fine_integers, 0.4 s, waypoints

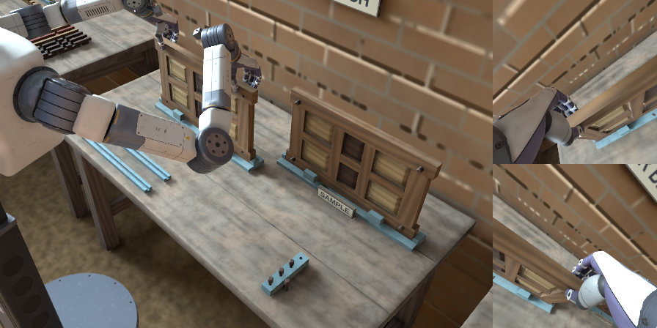R 620 -302 283, -3 0 -100, 98 -21 -3, 20, tips 15 29 124, 20 64 125, 4 64 125, -13 64 122, -28 63 110. L 702 52 284, -3 0 -100, -97 24 3, 20, tips 15 -28 124, 20 -63 125, 4 -63 126, -13 -63 121, -28 -61 109. Base. Camera -447 -1008 1098, 63 41 -66, 55 -84 1
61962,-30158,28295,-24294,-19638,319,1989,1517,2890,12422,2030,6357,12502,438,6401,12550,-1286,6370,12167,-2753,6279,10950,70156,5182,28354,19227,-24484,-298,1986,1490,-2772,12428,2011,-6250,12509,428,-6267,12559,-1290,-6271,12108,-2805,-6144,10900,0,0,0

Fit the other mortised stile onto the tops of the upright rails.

61969,-30072,28242,-24387,-19524,421,497,1749,6196,11023,1996,4689,11915,464,5600,12301,-1191,5807,11982,-2621,5981,10901,70265,5375,28374,19333,-24399,-296,524,1797,-6170,11028,2066,-4670,11909,401,-5459,12339,-1248,-5868,11985,-2796,-5847,10835,1,1,-2
